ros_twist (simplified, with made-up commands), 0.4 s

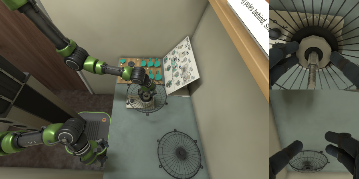R 375 -239 207, 34 7 -94, -21 98 -1, 34, tips 0 -26 146, 12 25 146, -12 25 147. L 596 124 132, -3 0 -100, 100 0 -3, 46, tips 0 32 145, 12 -31 147, -12 -30 146. Base. Camera 521 -272 877, -1 51 -86, 100 3 0

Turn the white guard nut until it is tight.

right_twist: {linear: {x: 0.000, y: 0.000, z: 0.000}, angular: {x: 0.00, y: 0.00, z: 0.00}}
right_gripper: {position: 0.034}
right_thumb: {thumb_x: 0.000, thumb_y: 0.000, thumb_z: 0.000}
right_index: {index_x: 0.000, index_y: 0.000, index_z: 0.000}
right_middle: {middle_x: 0.000, middle_y: 0.000, middle_z: 0.000}
left_twist: {linear: {x: -0.001, y: 0.002, z: 0.000}, angular: {x: 0.00, y: 0.01, z: 1.20}}
left_gripper: {position: 0.054}
left_thumb: {thumb_x: 0.000, thumb_y: 0.042, thumb_z: 0.007}
left_index: {index_x: 0.000, index_y: -0.034, index_z: 0.005}
left_middle: {middle_x: 0.000, middle_y: -0.033, middle_z: 0.005}
cmd_vel: {linear: {x: 0.000, y: 0.000}, angular: {z: 0.000}}
